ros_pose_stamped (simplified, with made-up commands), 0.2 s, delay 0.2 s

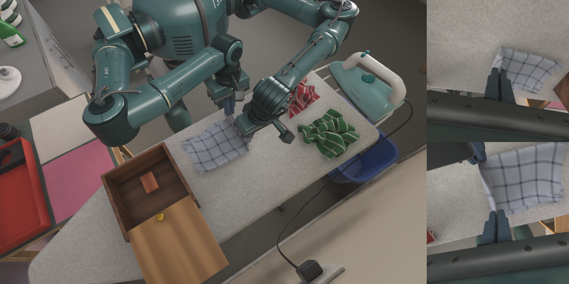R 325 -32 215, 15 -6 -99, -3 -100 6, 3. L 423 -28 215, -16 -5 -99, -3 -100 6, 2. Base. Camera 660 -255 813, -40 19 -90, 52 85 -6
right_pose: {position: {x: 0.3251, y: -0.0324, z: 0.2151}, orientation: {x: 0.996, y: -0.015, z: 0.078, w: 0.030}}
right_gripper: {position: 0.0027}
left_pose: {position: {x: 0.4228, y: -0.0278, z: 0.2149}, orientation: {x: 0.996, y: -0.017, z: -0.082, w: 0.028}}
left_gripper: {position: 0.0021}
base: {forward: 0.0000, left: 0.0000, turn_left: 0.000}

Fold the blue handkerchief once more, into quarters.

right_pose: {position: {x: 0.3236, y: -0.0848, z: 0.2358}, orientation: {x: 0.997, y: -0.019, z: 0.074, w: 0.030}}
right_gripper: {position: 0.0052}
left_pose: {position: {x: 0.4214, y: -0.0802, z: 0.2358}, orientation: {x: 0.996, y: -0.023, z: -0.082, w: 0.025}}
left_gripper: {position: 0.0000}
base: {forward: -0.0001, left: 0.0000, turn_left: 0.000}
